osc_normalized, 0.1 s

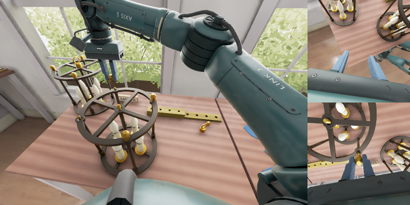R 520 60 309, 1 1 -100, 33 94 1, 20. L 452 433 354, 25 -35 -90, -82 -57 0, 51. Base. Camera 112 -16 516, 74 -16 -66, -21 -98 0

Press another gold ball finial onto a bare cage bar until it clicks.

[0.001, 0.002, -0.004, 0.000, 0.000, 0.000, 0.82, 0.000, 0.000, 0.000, 0.000, 0.000, 0.000, 0.07, 0.000, 0.000, 0.000]
